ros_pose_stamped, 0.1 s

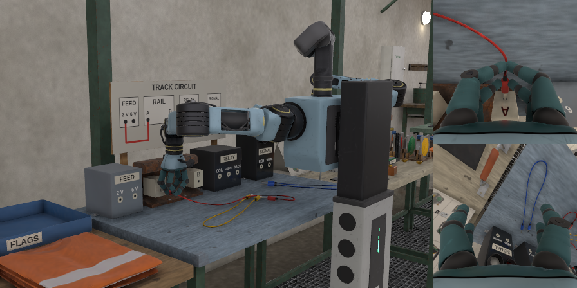R 303 -399 219, 0 0 -100, -58 82 0, 112, tips 19 -66 131, 19 66 131, -19 66 131, -19 -66 131. L 420 331 64, 3 0 -100, 0 100 0, 0, tips 19 7 127, 19 -3 126, -19 -11 129, -19 12 129. Base. Camera -777 1434 467, 67 -73 -14, -74 -67 0
right_pose: {position: {x: 0.3031, y: -0.3989, z: 0.2189}, orientation: {x: -0.304, y: 0.953, z: -0.001, w: 0.001}}
right_gripper: {position: 0.1117}
right_thumb: {thumb_x: 0.0186, thumb_y: -0.0660, thumb_z: 0.1311}
right_index: {index_x: 0.0186, index_y: 0.0659, index_z: 0.1311}
right_middle: {middle_x: -0.0186, middle_y: 0.0659, middle_z: 0.1311}
right_ring: {ring_x: -0.0186, ring_y: -0.0659, ring_z: 0.1311}
left_pose: {position: {x: 0.4204, y: 0.3309, z: 0.0644}, orientation: {x: 0.000, y: 1.000, z: 0.001, w: 0.015}}
left_gripper: {position: 0.0000}
left_thumb: {thumb_x: 0.0187, thumb_y: 0.0068, thumb_z: 0.1271}
left_index: {index_x: 0.0186, index_y: -0.0032, index_z: 0.1263}
left_middle: {middle_x: -0.0186, middle_y: -0.0113, middle_z: 0.1293}
left_ring: {ring_x: -0.0186, ring_y: 0.0121, ring_z: 0.1292}
base: {forward: 0.0000, left: 0.0000, turn_left: 0.000}

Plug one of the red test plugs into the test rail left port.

right_pose: {position: {x: 0.3030, y: -0.3989, z: 0.2189}, orientation: {x: -0.304, y: 0.953, z: -0.001, w: 0.001}}
right_thumb: {thumb_x: 0.0186, thumb_y: -0.0658, thumb_z: 0.1312}
right_index: {index_x: 0.0186, index_y: 0.0657, index_z: 0.1312}
right_middle: {middle_x: -0.0186, middle_y: 0.0657, middle_z: 0.1312}
right_ring: {ring_x: -0.0186, ring_y: -0.0657, ring_z: 0.1312}
left_pose: {position: {x: 0.4348, y: 0.3309, z: 0.0649}, orientation: {x: 0.000, y: 1.000, z: 0.001, w: 0.015}}
left_thumb: {thumb_x: 0.0186, thumb_y: -0.0149, thumb_z: 0.1139}
left_index: {index_x: 0.0186, index_y: 0.0278, index_z: 0.1011}
left_middle: {middle_x: -0.0186, middle_y: 0.0285, middle_z: 0.0990}
left_ring: {ring_x: -0.0186, ring_y: -0.0279, ring_z: 0.0991}
